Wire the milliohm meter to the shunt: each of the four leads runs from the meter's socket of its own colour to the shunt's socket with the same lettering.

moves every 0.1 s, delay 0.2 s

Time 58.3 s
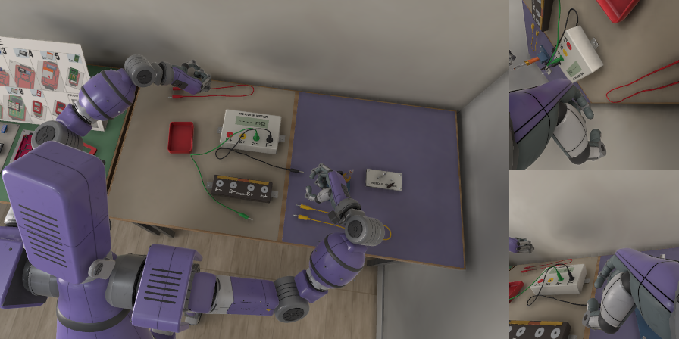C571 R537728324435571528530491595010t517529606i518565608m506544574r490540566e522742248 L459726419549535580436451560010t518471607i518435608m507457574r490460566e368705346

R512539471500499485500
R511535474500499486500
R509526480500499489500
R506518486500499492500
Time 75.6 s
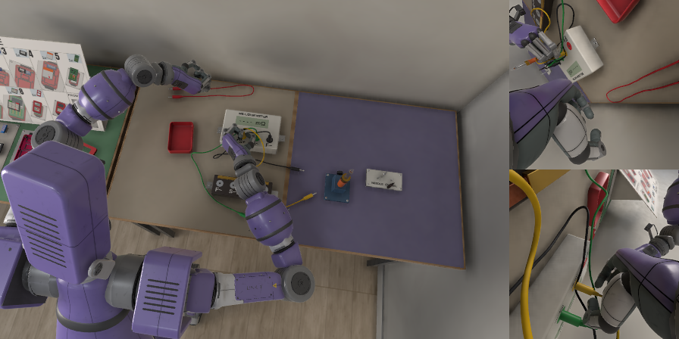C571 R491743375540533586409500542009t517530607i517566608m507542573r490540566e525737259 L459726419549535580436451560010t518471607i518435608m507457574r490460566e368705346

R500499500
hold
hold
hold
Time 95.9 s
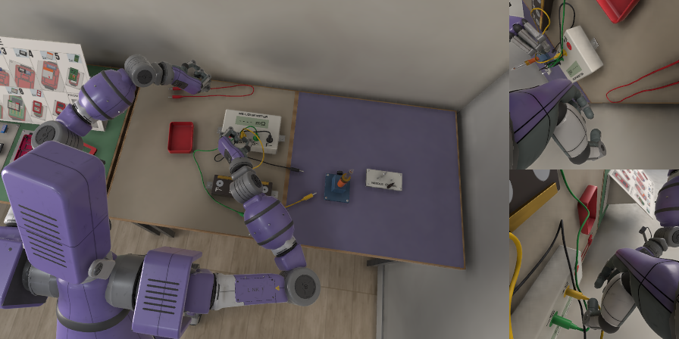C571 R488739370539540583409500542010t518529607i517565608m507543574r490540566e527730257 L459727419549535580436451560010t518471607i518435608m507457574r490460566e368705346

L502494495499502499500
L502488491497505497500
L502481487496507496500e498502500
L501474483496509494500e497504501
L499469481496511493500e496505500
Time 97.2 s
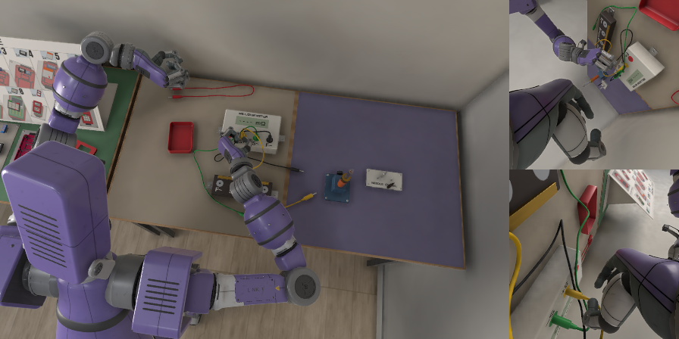C571 R488739370539539583409500542010t518529607i517565608m507543574r490540566e527730257 L450691399584521550456471585010t518471607i518435608m507457574r490460566e363709347

Re499504500 L469479493504508492500e496505500
L476485494503506494500e498503500
L484491496502504496500
L492495498502502497500
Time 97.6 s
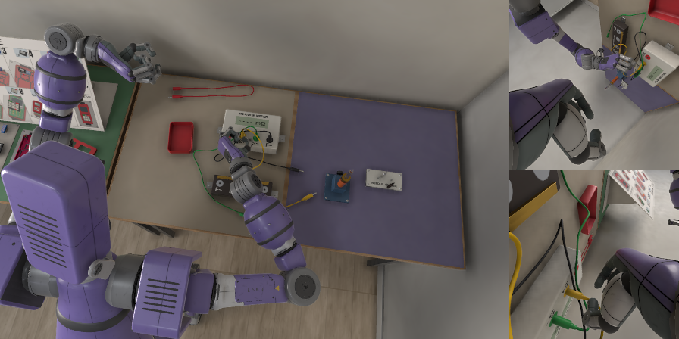C571 R488739370539539583409500542010t518529607i517565608m507543574r490540566e527731257 L436678394592505538464471589010t518471607i518435608m507457574r490460566e360712347

hold
hold
hold
R501493503
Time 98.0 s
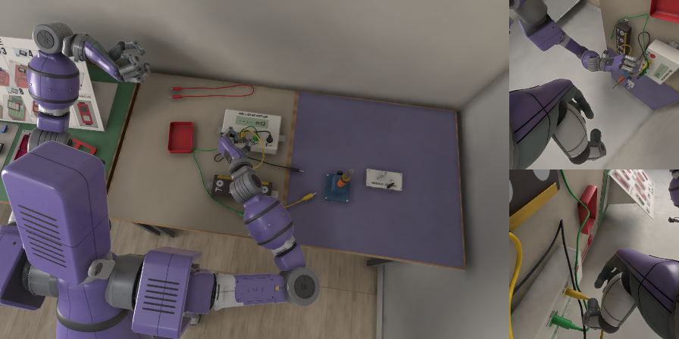C571 R488739370539539583409500542010t518529607i517565608m507543574r490540566e527731257 L432676392594500535466470589010t518471607i518435608m507457574r490460566e359713347

R502485508
R504475513
R506467517
R507459521
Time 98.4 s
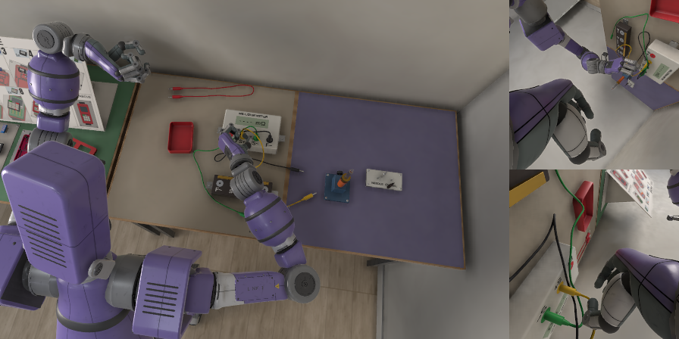C571 R489735372539540583409500542010t518529607i517565608m507543574r490540566e527730259 L432676392594500535466470589010t518471607i518435608m507457574r490460566e359712347

R506457522
R506458521
R506462519
R505471515
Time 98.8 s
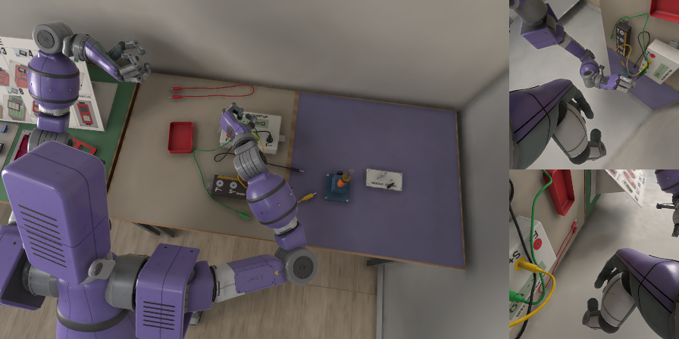C571 R492716382539540583409500542010t518529607i517565608m507543574r490540566e525728275 L432676393594500535466470589010t518471607i518435608m507457574r490460566e359712347

R503480510
R501490505
hold
hold
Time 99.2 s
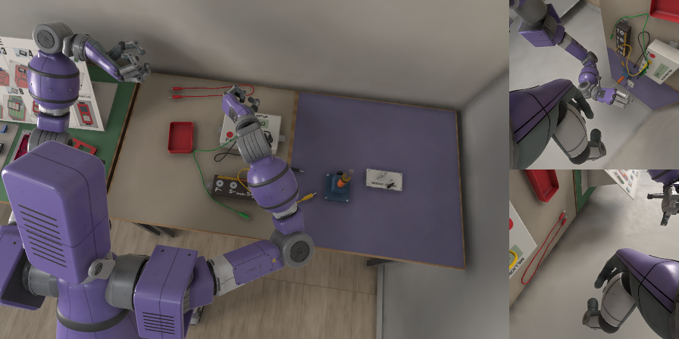C571 R493707386539540583409500542010t518529607i517565608m507543574r490540566e523726282 L432676393594500535466470589010t518471607i518435608m507457574r490460566e359712347

hold
R500501500500500501500
R497504503499500504500
R491510508496501510500e497502507
R483518514493501517500e495501512
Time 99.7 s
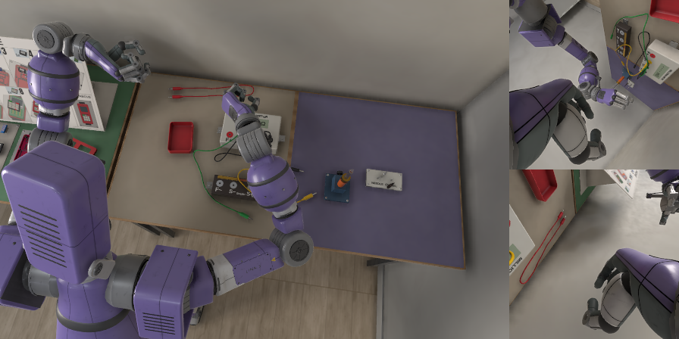C571 R493707386538540583409499542010t518529607i517565608m507543574r490540566e523726283 L432676393594500535466470589010t518471607i518435608m507457574r490460566e359712347

R476523519490502523500e493499516
R468528523487503528500e490500521
R460533525483504532500e487499525
R455536525480506534500e485498527
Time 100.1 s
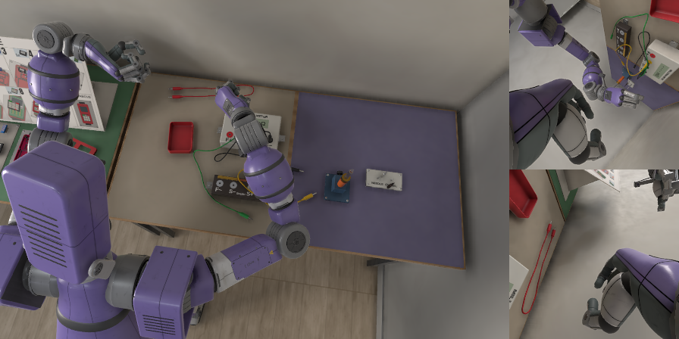C571 R484716393527559576413480546010t518529607i517565608m507543574r490540566e521727288 L432675392594500535466470589010t518471607i518435608m507457574r490460566e359712347

R453535525479508534500e483495529
R452534524477510532500e481493529
R452534523476512531500e479490530
R458530521477513528500e480488527
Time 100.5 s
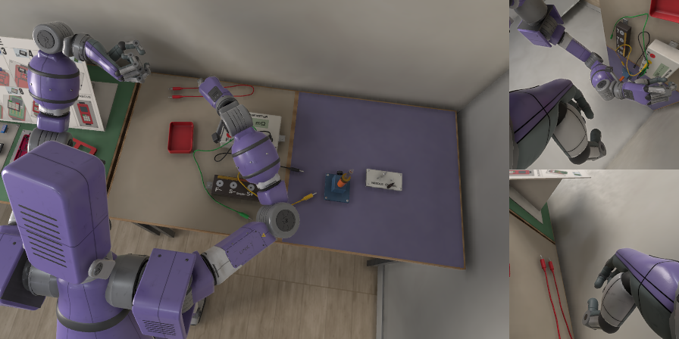C571 R464732403497585552435458564010t518529607i517565608m507543574r490540566e515726299 L432676392594500535466470589010t518471607i518435608m507457574r490460566e359712347

R463528520478515526500e480486525
R471523519481516522500e481485522
R479518517485516517500e483486518
R484514515487515514500e484487516
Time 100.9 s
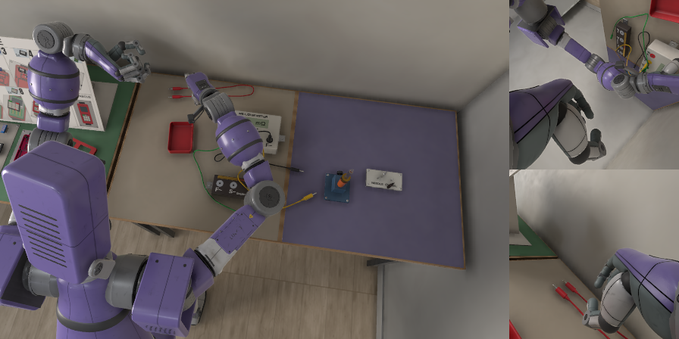C571 R444746411466591523470466589010t518529607i517565608m507543574r490540566e503719314 L432675393594500535466470589010t518471607i518435608m507457574r490460566e359712347

R490510513490512510500e487489512
R494507510493509507500e490492508
R497504506496506505500e494495505
R499501503499503502500
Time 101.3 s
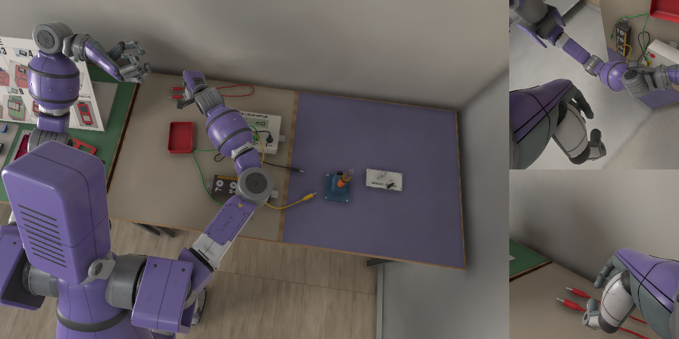C571 R438751417455588516492478597010t518529607i517565608m507543574r490540566e498715319 L432676393594500535466470589010t518471607i518435608m507457574r490460566e359712347

hold
hold
R496503500
R492507499
